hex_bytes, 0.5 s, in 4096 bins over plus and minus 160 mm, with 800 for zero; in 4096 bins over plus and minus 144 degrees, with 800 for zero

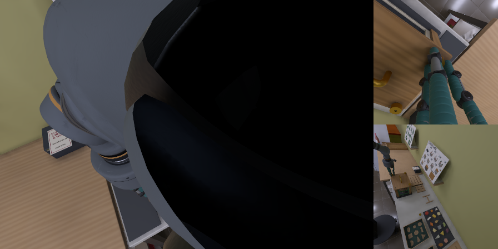R -120 458 143, 1 100 0, 31 -1 -95, 25. Base. Camera 670, -7 82 56, 100 9 0

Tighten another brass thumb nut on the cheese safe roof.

8028017FF800800800B10800800800
